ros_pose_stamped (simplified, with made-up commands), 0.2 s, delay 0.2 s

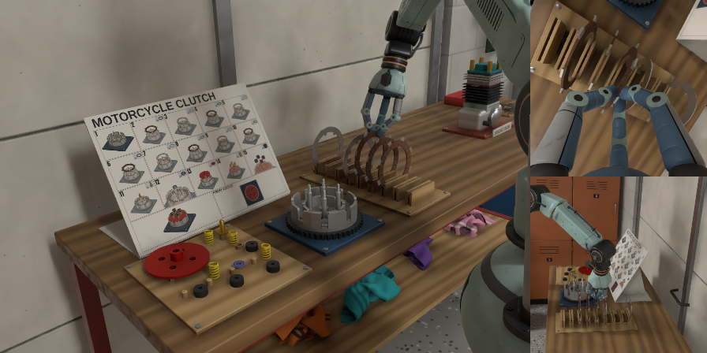R 493 -256 981, 0 38 -93, 100 -1 0, 0, tips 0 -10 146, 6 4 145, -5 4 145. Base. Camera -214 694 1334, 72 -59 -37, -65 -75 -6
pose: {position: {x: 0.4934, y: -0.2561, z: 0.9812}, orientation: {x: -0.699, y: -0.689, z: -0.137, w: 0.136}}
gripper: {position: 0.0000}
thumb: {thumb_x: 0.0000, thumb_y: -0.0096, thumb_z: 0.1463}
index: {index_x: 0.0061, index_y: 0.0042, index_z: 0.1451}
middle: {middle_x: -0.0049, middle_y: 0.0040, middle_z: 0.1453}
base: {forward: 0.0000, left: 0.0000, turn_left: 0.000}

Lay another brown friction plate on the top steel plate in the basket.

pose: {position: {x: 0.4933, y: -0.2133, z: 1.0581}, orientation: {x: -0.702, y: -0.685, z: -0.139, w: 0.138}}
gripper: {position: 0.0040}
thumb: {thumb_x: 0.0000, thumb_y: 0.0051, thumb_z: 0.1382}
index: {index_x: -0.0106, index_y: -0.0061, index_z: 0.1332}
middle: {middle_x: 0.0108, middle_y: -0.0067, middle_z: 0.1337}
